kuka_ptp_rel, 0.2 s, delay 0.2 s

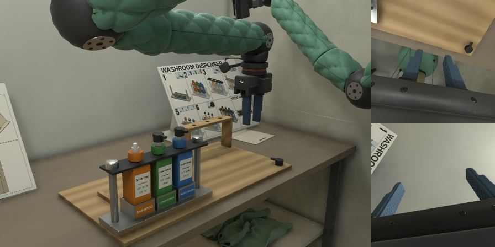R joints 33 11 11 93 66 -80 19, 937 -291 466, 60 76 -25, -18 44 88, 110. L joints 65 25 -95 111 63 -85 -89, 583 -55 177, 0 0 -100, 4 -100 0, 38. Torso joints 943. Base. Camera 7 753 444, 69 -67 -28, -70 -72 0

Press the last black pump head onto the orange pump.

R: PTP_REL {A1 0.01, A2 -0.02, A3 -0.04, A4 0.03, A5 -0.05, A6 0.01, A7 0.03}
L: PTP_REL {A1 -1.74, A2 -4.41, A3 -0.63, A4 -4.38, A5 -1.59, A6 0.59, A7 1.84}
